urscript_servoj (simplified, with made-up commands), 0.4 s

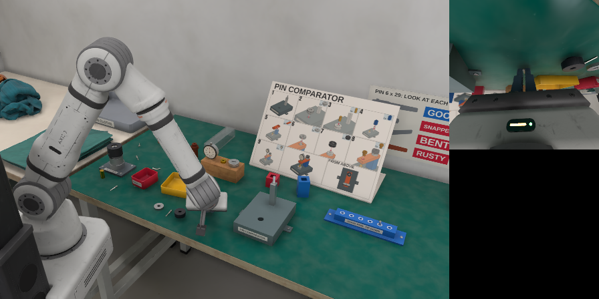R joints 84 27 126 62 48 -143, 248 -395 16, 65 9 -75, -13 99 0, 5. Torso joints 391. Camera -673 -610 746, 86 16 -49, 18 -98 0
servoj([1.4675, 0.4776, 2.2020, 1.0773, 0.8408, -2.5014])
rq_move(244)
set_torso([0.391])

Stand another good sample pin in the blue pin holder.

servoj([1.4664, 0.3738, 2.1204, 0.8789, 0.8945, -2.3142])
rq_move(255)
